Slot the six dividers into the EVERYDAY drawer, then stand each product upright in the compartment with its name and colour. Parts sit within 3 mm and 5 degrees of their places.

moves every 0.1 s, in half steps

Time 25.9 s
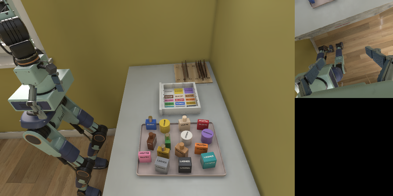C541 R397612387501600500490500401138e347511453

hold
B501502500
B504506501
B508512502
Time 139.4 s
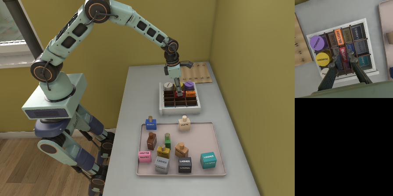C541 R525669460518598499494500400020e447546440

R500506502502500502510
hold
R502502498500500500500
hold
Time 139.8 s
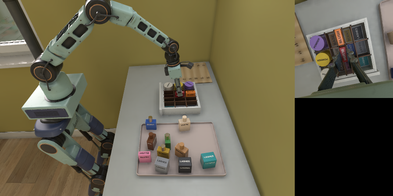C541 R525670460517598500494501400020e447547440

hold
hold
R498496500
R498474500
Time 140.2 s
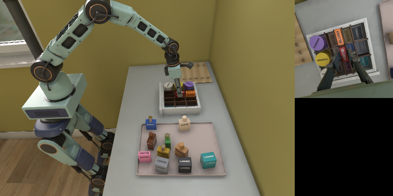C541 R525669460517599500494501400030e447546440

R497452494
R487444472500500502500
R472450444501500504504
R459468420501500504500
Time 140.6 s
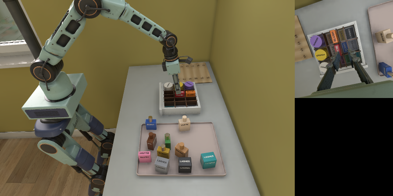C541 R521658452516599500494501400032e441539436

R448484404501500504500
R447496398499500506500
R447502398499500508500
R444504396499500508500
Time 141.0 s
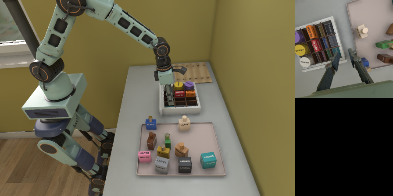C541 R509657430512599500494501400034e433533425

R444502396501500508500
R444502396501502508500
R447502398499500508500
R444502396499500508500
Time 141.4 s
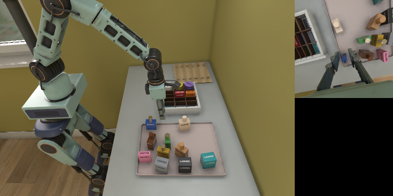C541 R497658407507600500494501400034e427531415

R444502396499500506500
R447502398499500506500e471500452
R447502400499500506500
R447502398499502506500
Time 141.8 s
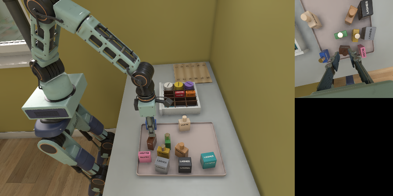C541 R485658384503600501494501400034e420530404

R447502400
R457502420501500504500
R470502445
R486502470
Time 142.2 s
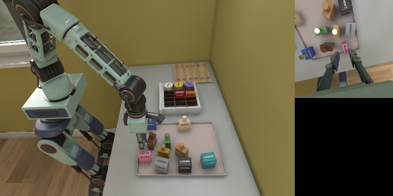C541 R477659368501600501493501400034e416532397

hold
hold
hold
R500520500498498500500
